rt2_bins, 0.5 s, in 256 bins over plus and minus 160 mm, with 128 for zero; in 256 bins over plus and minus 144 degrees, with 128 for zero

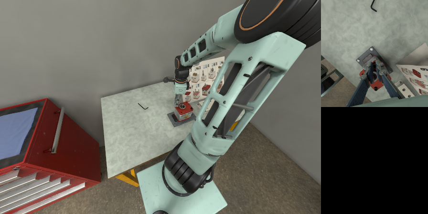R 388 -182 137, 0 0 -100, 90 -43 0, 11. Base. Camera -9 104 662, 59 -25 -76, -39 -92 0

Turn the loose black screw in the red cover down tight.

0 131 124 128 128 128 74 255 128 128 128
